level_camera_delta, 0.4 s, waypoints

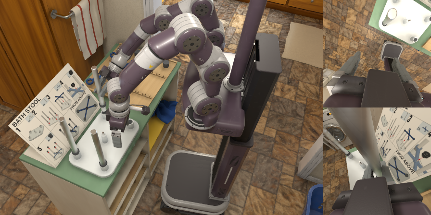R -287 1034 926, -53 56 -63, -77 -1 64, 26. L -139 889 595, -5 100 -4, 16 5 99, 94. Base. Camera 2051, 1 78 63, 100 -1 0

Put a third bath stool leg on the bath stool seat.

R500516500500501499474 L500500500 B500500500
